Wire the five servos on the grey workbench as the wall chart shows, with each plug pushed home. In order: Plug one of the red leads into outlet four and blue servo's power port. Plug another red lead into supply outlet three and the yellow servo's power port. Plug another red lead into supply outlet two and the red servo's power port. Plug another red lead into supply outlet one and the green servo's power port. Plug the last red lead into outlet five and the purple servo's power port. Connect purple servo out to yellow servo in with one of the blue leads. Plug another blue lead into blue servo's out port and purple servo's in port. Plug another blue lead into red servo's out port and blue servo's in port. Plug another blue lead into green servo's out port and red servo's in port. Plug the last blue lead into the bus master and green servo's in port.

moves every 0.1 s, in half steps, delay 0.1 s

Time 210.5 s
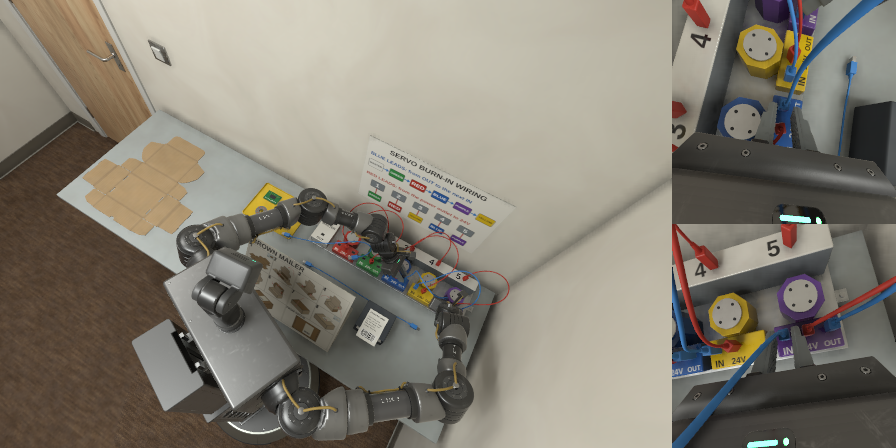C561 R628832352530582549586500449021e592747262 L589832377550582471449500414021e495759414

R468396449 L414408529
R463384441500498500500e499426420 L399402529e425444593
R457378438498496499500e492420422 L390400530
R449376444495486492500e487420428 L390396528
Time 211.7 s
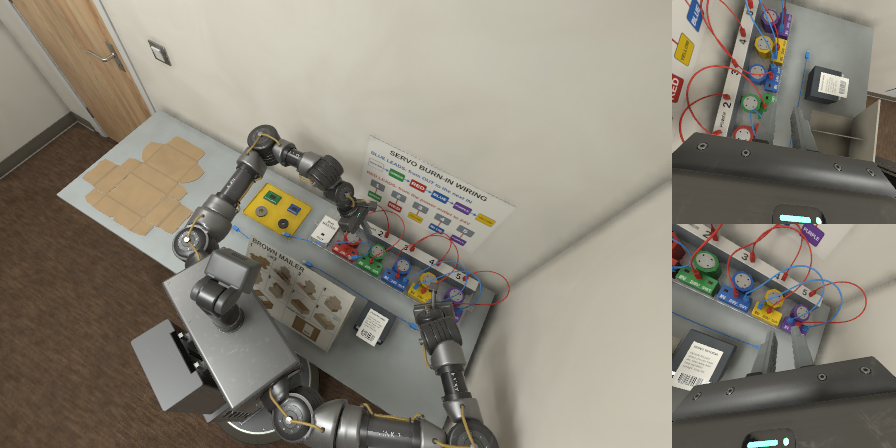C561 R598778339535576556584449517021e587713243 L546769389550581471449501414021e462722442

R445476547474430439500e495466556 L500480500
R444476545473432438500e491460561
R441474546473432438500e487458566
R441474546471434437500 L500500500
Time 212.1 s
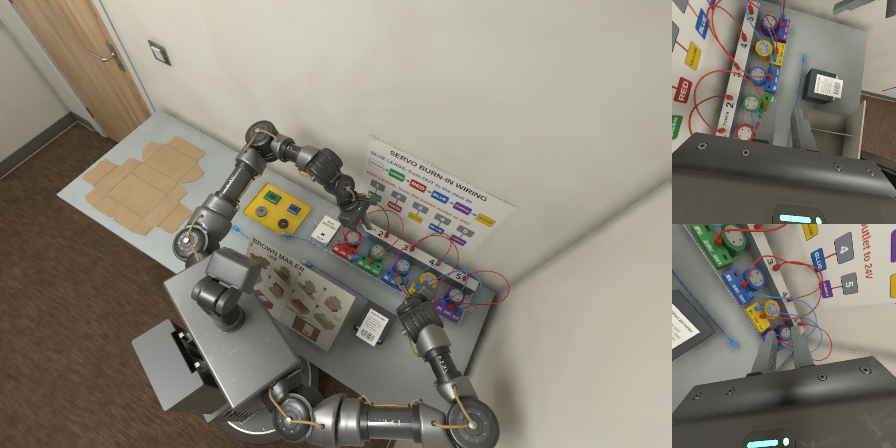C561 R586773349538570560533429562021e586706254 L546765389550582471449500414021e462720442

R444474545471434435500
R444476545470436433500
R444476545470438433500
R444476545468440432500e464454582
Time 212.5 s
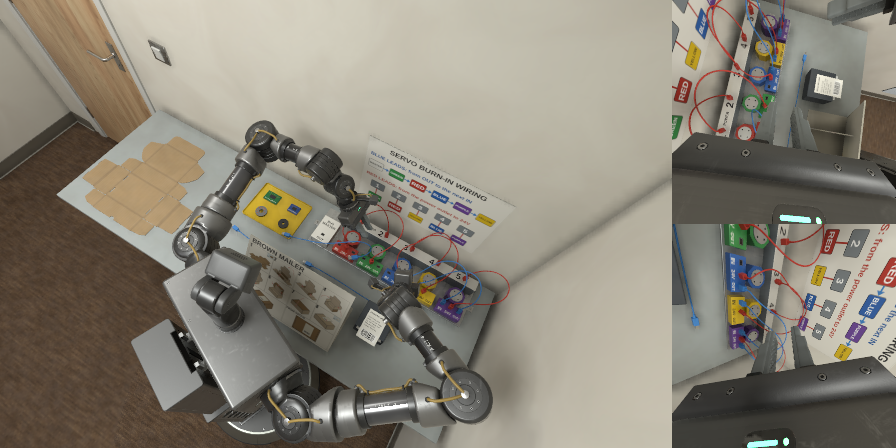C561 R575769357541565564472442576021e582699269 L546765389550582471449500414021e462720442

R444474545468440432500e456452580
R445476543468444434500e455456577
R447476542469448436500e452462574
R457482533475458448500e460472559
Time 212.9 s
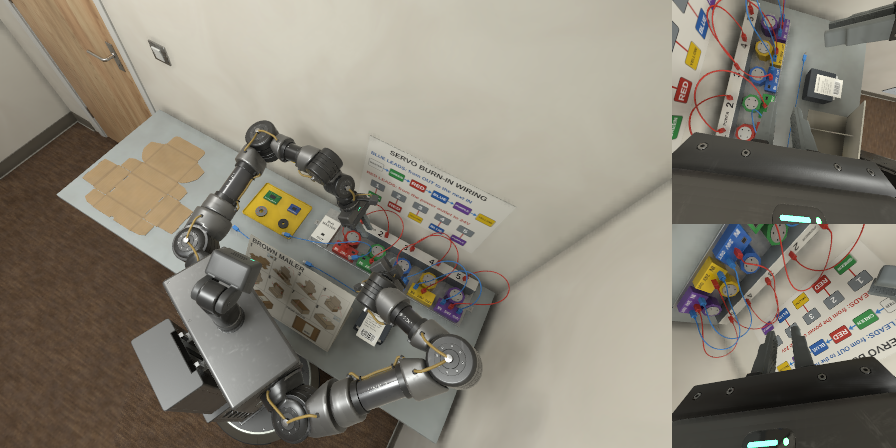C561 R566764365544560567430475567021e573690284 L546765389550582471449500414021e462720442

R472486523482470463500
R485492511491484479500
hold
hold
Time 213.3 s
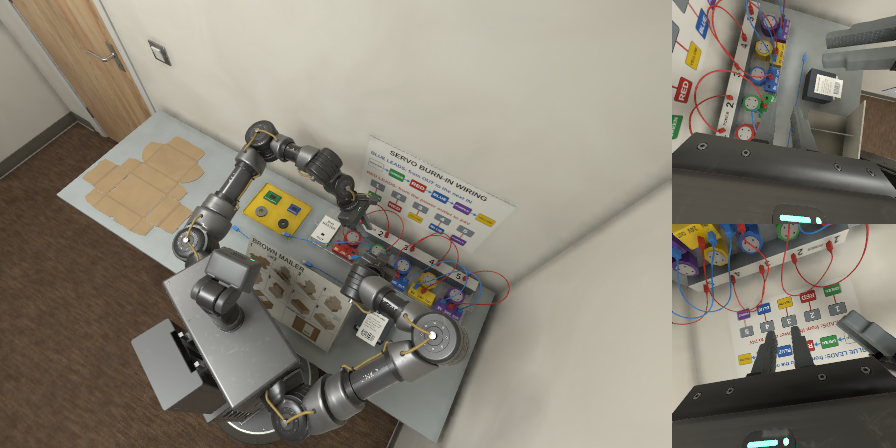C561 R560762369545557569416500554021e569688289 L546765389550582471449500414021e462720442

R500500500
hold
B500500502
B500500511
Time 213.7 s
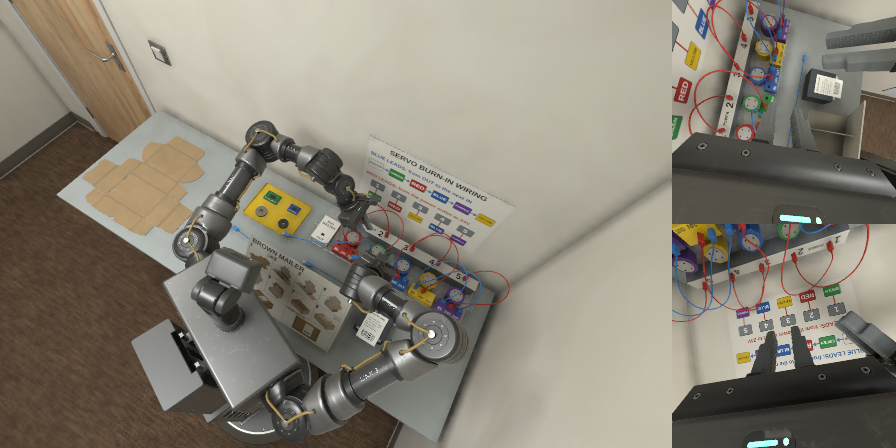C561 R560762369545557569416500554021e569688290 L546765389550582471449500414021e462720442

B500500527
L497500503 B500500544
R496500505 B500500557
R493500506 B500500566
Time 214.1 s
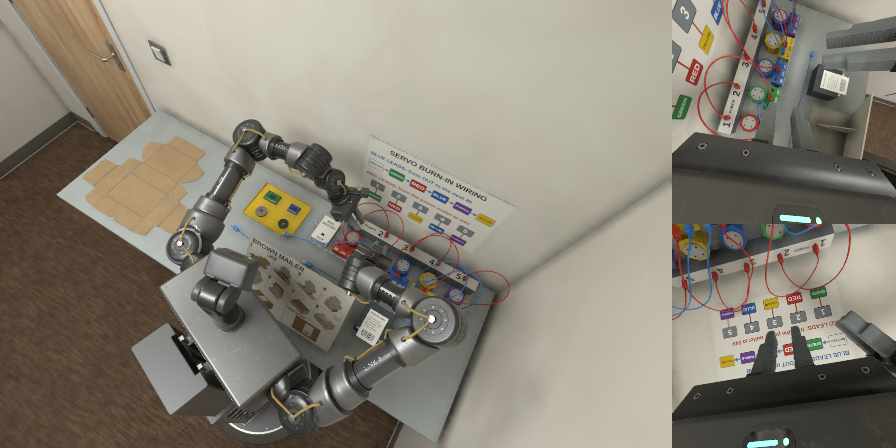C561 R550762384535557574410500543021e569688303 L532765402553582478461500408021e445720443

B500500571
L498498499 B500500570
R501498498 B500500565
B500500556
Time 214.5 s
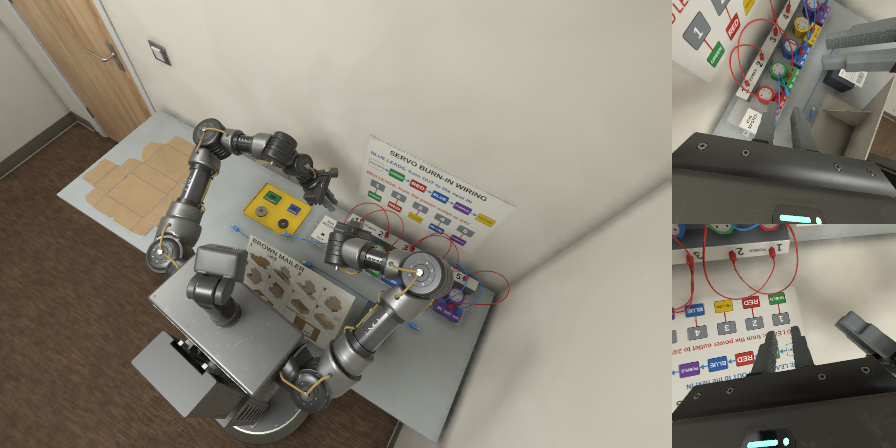C561 R532762402521557579403500526021e565688329 L512765416556582488478500402021e416720440

B500500541
R503500497 B500500524
L505500498
R507500494 L508500497
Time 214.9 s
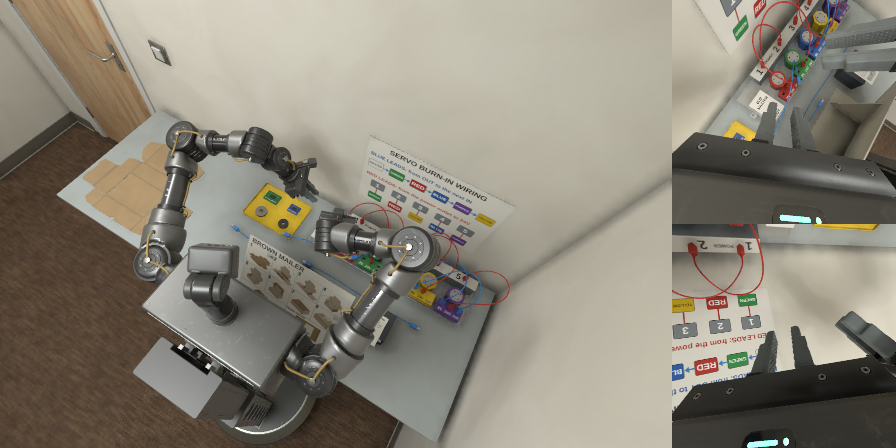C561 R523762408515557581402500518021e562688338 L502765421557582492486500401021e404720438

L506500496
hold
hold
hold
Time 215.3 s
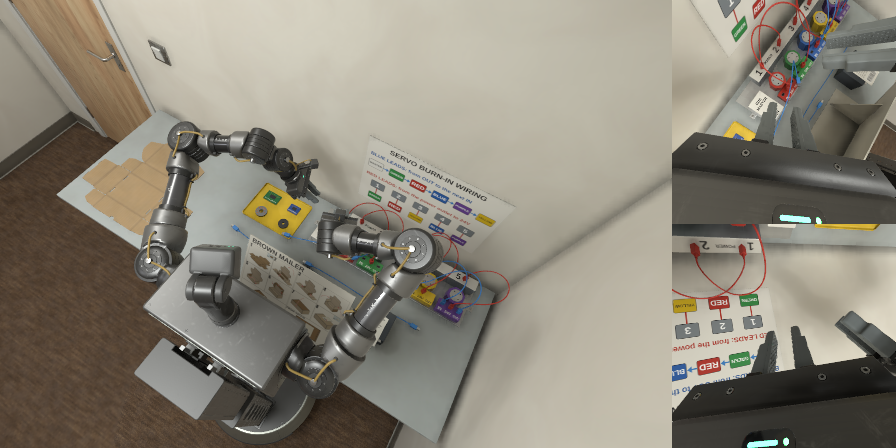C561 R524762408515557581402500518021e562688338 L503765421557582492486500401021e405720438

hold
hold
R488516504494490498500 L488500508500496500500
R470536510489478496500 L469500520500490500500
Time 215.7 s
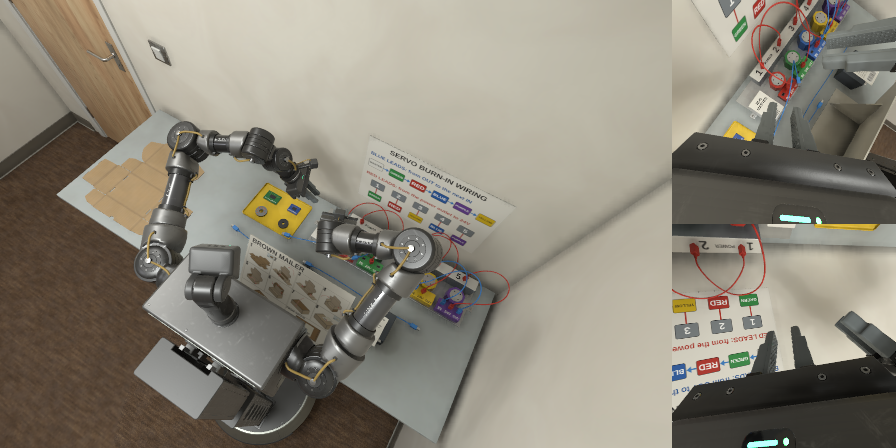C561 R523763408514558581401500517021e563688338 L503765421557582492487500401021e404720438

R443572519479456492500 L437500540499480502500
R422600525472438489500 L414500557499472502500
R407622530469422490500e548630531 L400500569500466500500e393486493
R400626532473412492500e529630535 L401502567500468500500e394484487
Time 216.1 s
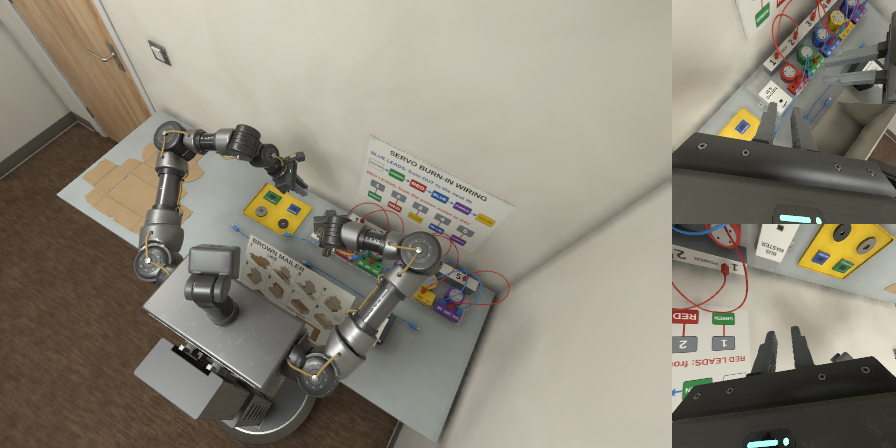C561 R510780412490570570402507480021e570707344 L488765431557582502503500400021e389720438

R398628531478408496500 L420500551500474500500
R397628529484408498500 L445500532500484500500
R404630527490414505500 L475500516500492500500
R413632524495422507500
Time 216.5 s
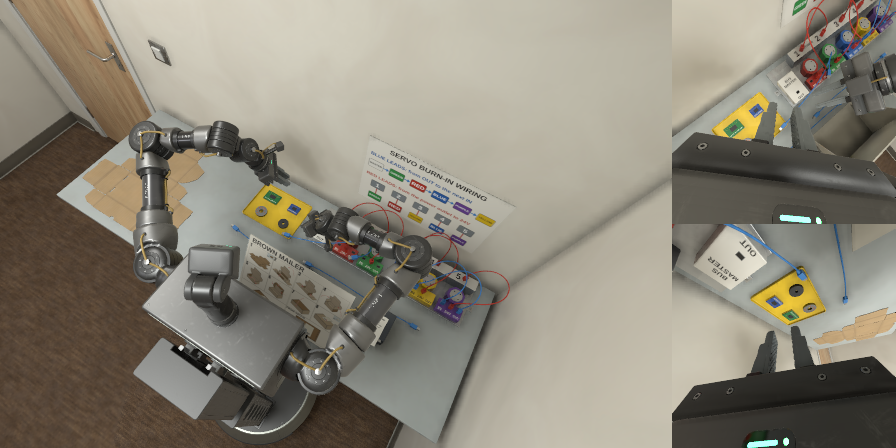C561 R491805418457578545430503428021e569730353 L476765438557582509516500401021e377719436

R428630519499438508500
R440620515501454509500e442586540
R460592508500474506500e456566526
R479558505501488503500
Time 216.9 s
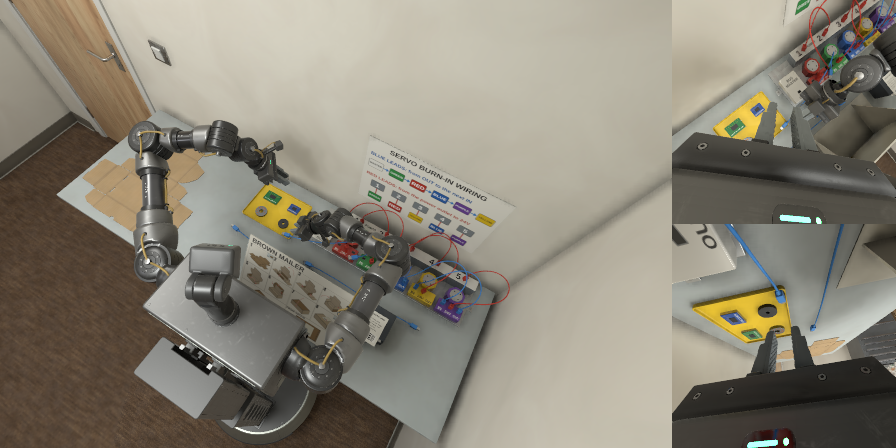C561 R479828422441576527458499409021e558747360 L476765438557582509516500401021e377719436

R493528502
hold
R500500500500500500500
hold
